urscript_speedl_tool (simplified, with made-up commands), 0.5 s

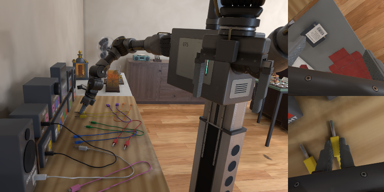R -364 518 1271, -44 90 4, 9 0 100, 14. L 171 120 412, 0 100 0, 77 0 -64, 110. Base. Camera 534, 2 29 96, 100 -6 0

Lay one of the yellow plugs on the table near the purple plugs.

right: speedl(in_tool([0.006, 0.114, -0.109, -0.15, 0.00, 0.34]), a=5)
right: rq_move(255)
left: speedl(in_tool([0.000, 0.000, 0.000, 0.00, 0.00, 0.00]), a=5)
left: rq_move(0)
set_base([0.000, 0.000, 0.000])
